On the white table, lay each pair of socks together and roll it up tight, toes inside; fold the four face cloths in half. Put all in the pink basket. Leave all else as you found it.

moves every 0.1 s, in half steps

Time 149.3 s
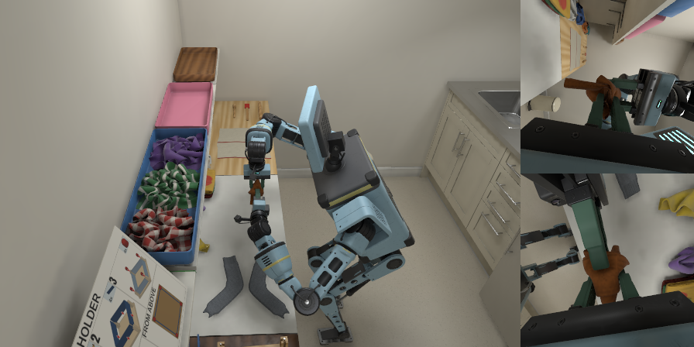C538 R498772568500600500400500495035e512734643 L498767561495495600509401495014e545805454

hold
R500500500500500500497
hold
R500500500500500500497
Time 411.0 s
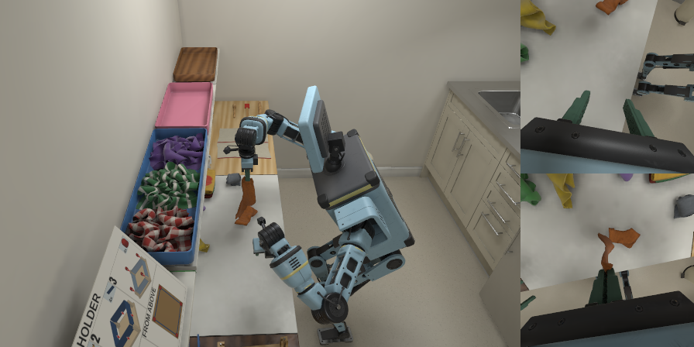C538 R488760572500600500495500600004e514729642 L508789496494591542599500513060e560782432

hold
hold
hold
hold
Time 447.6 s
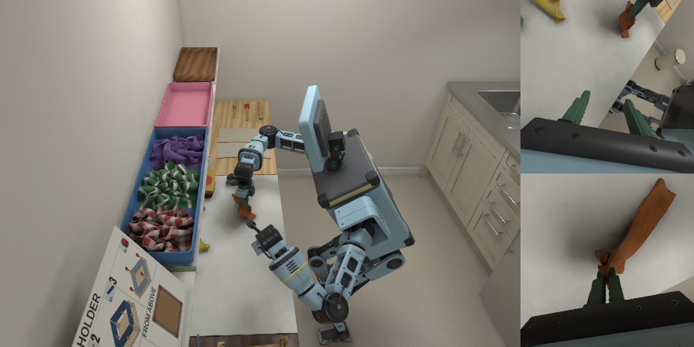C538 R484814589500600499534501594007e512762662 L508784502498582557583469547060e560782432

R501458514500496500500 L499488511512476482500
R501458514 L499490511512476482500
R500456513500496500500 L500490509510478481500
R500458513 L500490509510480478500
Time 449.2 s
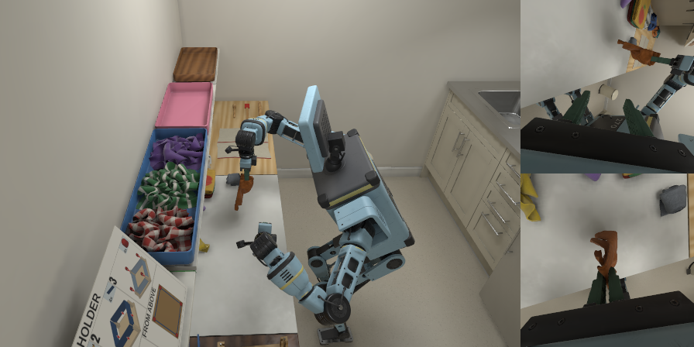C538 R486776595500600500505500600007e516742665 L506774510502557582504418557060e562782431

R504456497500484500500e510460494 L498488508511480476500
R505464496500484500500e510464494 L498490508511482476500
R504478497e506478497 L497494505508490486500
Re503492499
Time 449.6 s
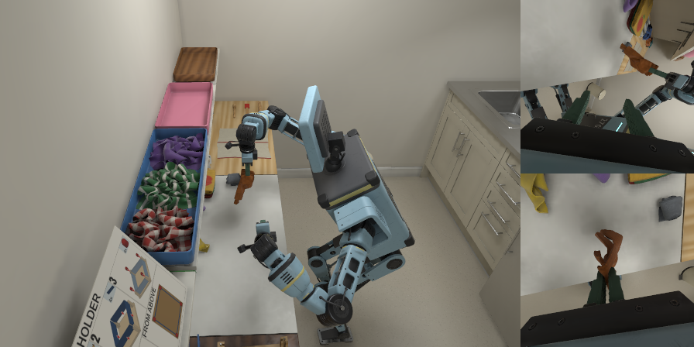C538 R487769594500600500496500600007e517735663 L505773511501551586488415551060e563782430

R500500500
hold
hold
hold
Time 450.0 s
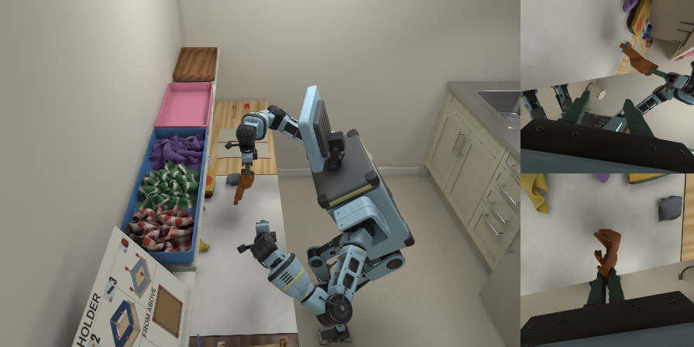C538 R487769594500600500497500600007e518735663 L505773511501551586488415551060e563782430

hold
R503490495500486500500 L498494504504490488500
R507480488500472500500 L498490508509482480500
R509478482499468502500 L497490510511480476500
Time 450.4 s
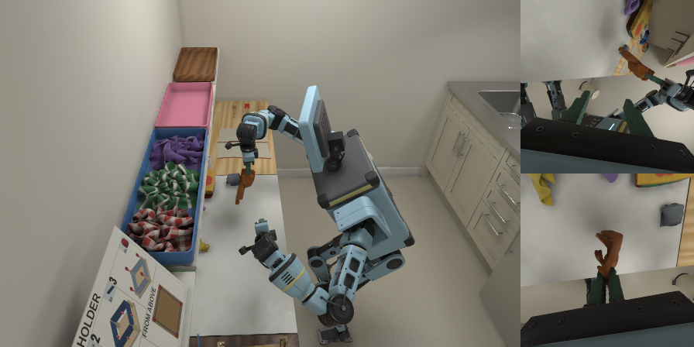C538 R488767593500600500484500599007e517734662 L505771512498548588475415546060e564782430

R509482480499468502500 L497490510511482476500
R509486480500466500500 L497488514511486474500
R510486478500466500500 L497488519511488472497e495496502
R510486478500466500500e502478483 L495488522512490470500
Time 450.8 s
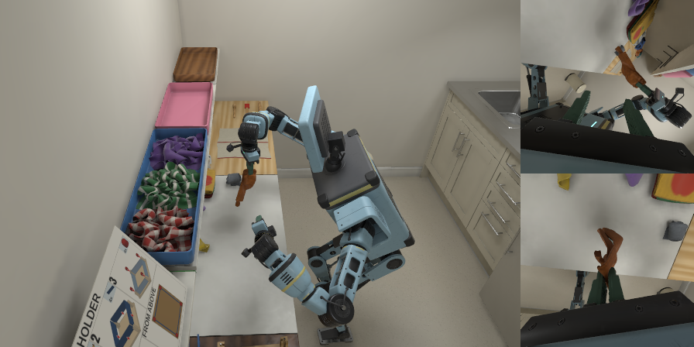C538 R490763588500600500459500591007e516733658 L504769516498541591454419535057e565781430

R511486479500466500500e506472485 L497488523512492470500
R511486479500466500500e502482483 L498490524512494470500
R510486478498466499500e497492480 L498488524512494470497
R510486478498466499500 L496488525512492470500
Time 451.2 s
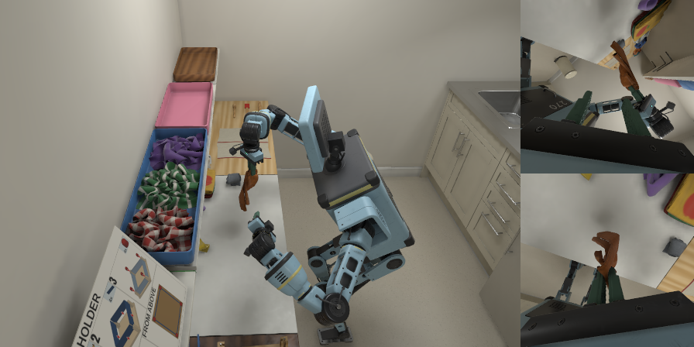C538 R493760583501600500438501578007e516729654 L503766521501532595435429525054e562782431

R510488478499466502500 L496488525512492470500
R509492480499466502500 L498488524512494470500
R509494480500466500500 L497490523511494472497
R508496481500466500500 L496490525511492472496
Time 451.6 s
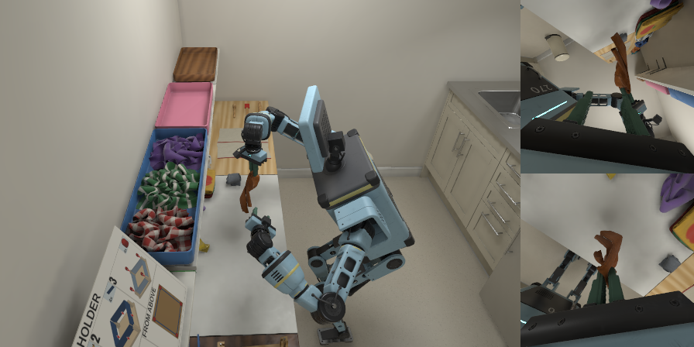C538 R495759579501600500420501559007e515729650 L503764526503524597419443516050e559784433

R508498481500466500500e497498485 L497488523512492470500
R509500482500466500500e502488488 L497488523512492470500
R510500481499468502500e505482487 L496488525512492470500
R509498480499466502500e502490488 L496488525512494470500
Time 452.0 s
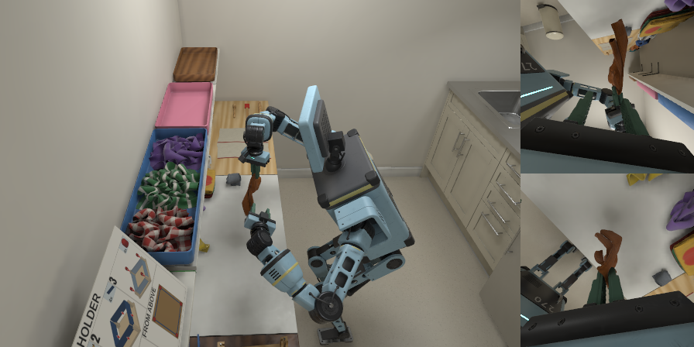C538 R497758575500600500407500537007e515727647 L502761532501514599407463507050e557785434

R507498483500466500500e499498486 L495488522512494470497
R507500483498466499500e495502484 L495488522512492470496
R508500481500466500500 L494488524512492470500
R508500481499468502500 L494488524512492470500
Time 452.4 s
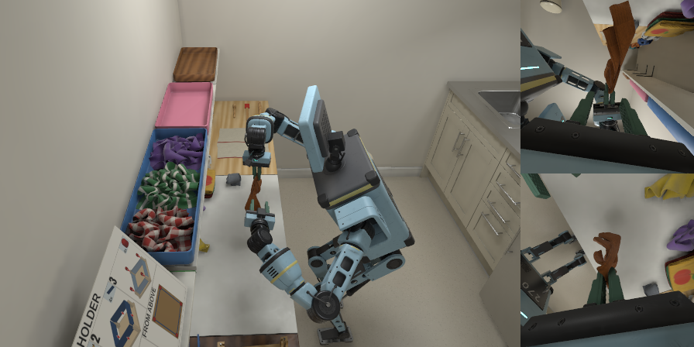C538 R498758571501600500401500513007e514727643 L500759537498506600401484499046e556785435

R508502481500468500500 L495490522511492472500
R508500486500474500500 L496492516508494477500
R505500491500482500500 L498494512507496483500
R503500495
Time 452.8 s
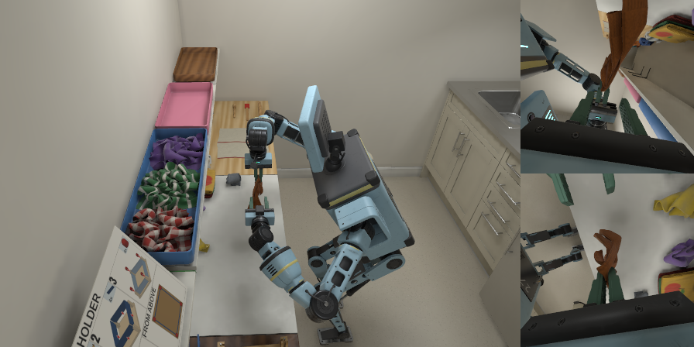C538 R500758568501600501400501495007e514728640 L500757540495500600400500495046e555786436

L499500502501500498500
hold
hold
hold
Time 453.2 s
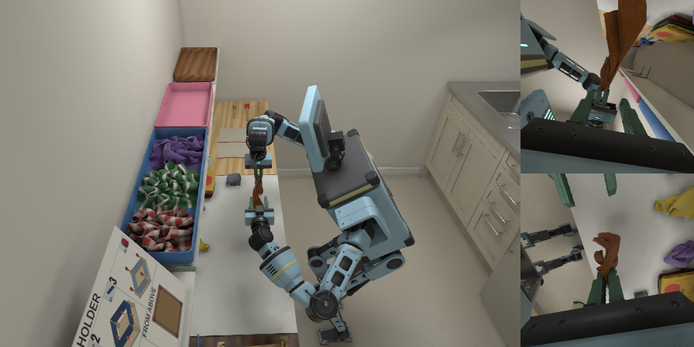C538 R500758568501600501400501496007e513728640 L500757540495500600400500495046e554786436

R499500502500498500500
hold
R500500500
hold
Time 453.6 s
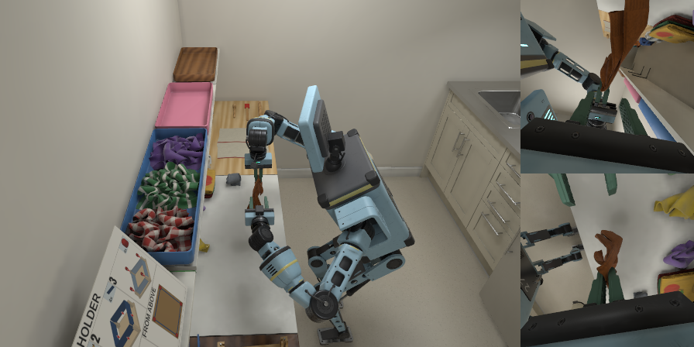C538 R500758568501600501400501495007e513728640 L500757540495500600400500495046e554786436

hold
hold
hold
hold
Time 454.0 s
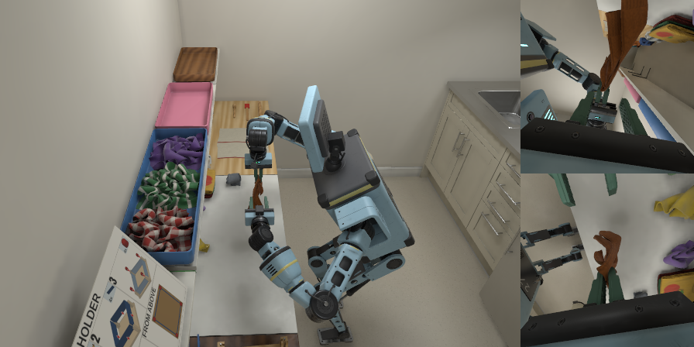C538 R500758568501600501400501495007e513728640 L500757540495500600400500495046e554786436

hold
hold
hold
hold
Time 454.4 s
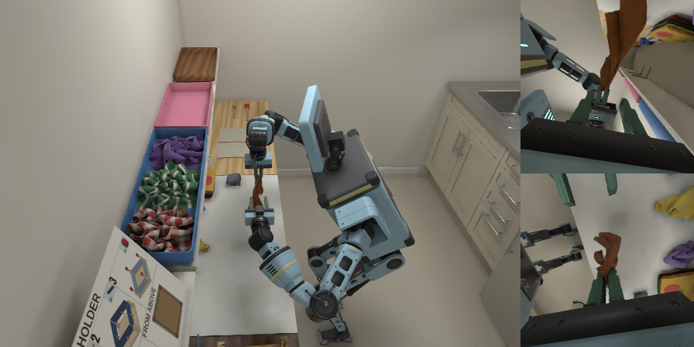C538 R500758568501600501400501495007e513728640 L500757540495500600400500495046e554786436

hold
hold
hold
hold
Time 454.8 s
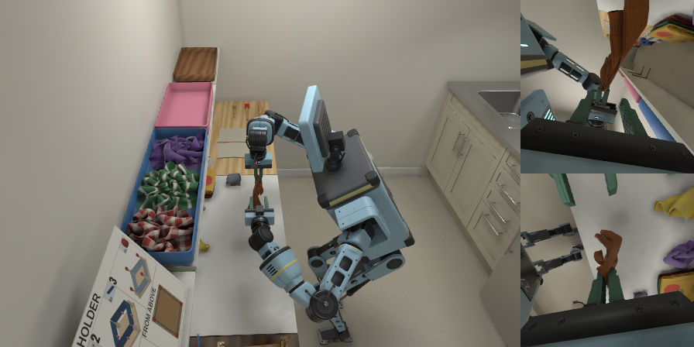C538 R500758568501600501400501495007e513728640 L500757540495500600400500495046e554786436

hold
hold
hold
hold
